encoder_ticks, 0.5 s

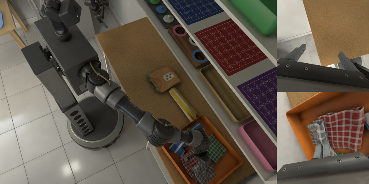R joints 78 78 -111 54 -53 -9 -108, 349 -867 908, 0 -45 -89, 0 89 -45, 3. L joints 102 67 -117 134 -55 -24 112, 443 341 995, 39 -16 -90, -59 -80 -11, 110. Torso joints 813. Base. Camera -63 -752 2175, 27 35 -90, 82 -57 2
2941,2935,782,2665,1449,1942,814,3,3205,2808,717,3572,1423,1773,3321,110,813,0,0,2048

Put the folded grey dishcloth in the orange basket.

2951,2928,726,2712,1462,1986,877,0,3206,2808,717,3572,1422,1774,3322,110,812,0,0,2048
